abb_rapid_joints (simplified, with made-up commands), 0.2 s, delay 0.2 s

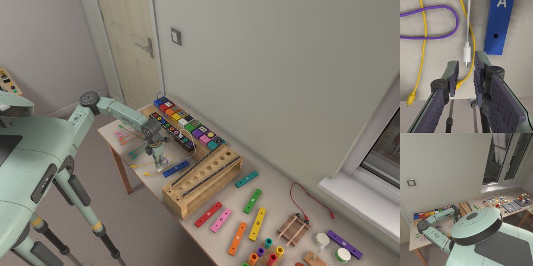R joints 1 99 88 119 81 87 -73, 432 -369 74, 0 0 -100, -73 -68 0, 19. Torso joints 572. Base. Camera -392 -653 1108, 71 5 -70, 7 -100 -1
MoveAbsJ [0.8,99.5,87.8,119.0,80.6,87.5,-72.5], v10, fine, tool0;
g_MoveTo 19.4;
Set_torso [572.3];
Set_base [0.0,0.0,0.0];

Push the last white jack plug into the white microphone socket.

MoveAbsJ [1.2,98.7,89.1,118.0,81.8,86.8,-71.8], v50, fine, tool0;
Set_base [-0.1,-0.1,0.0];
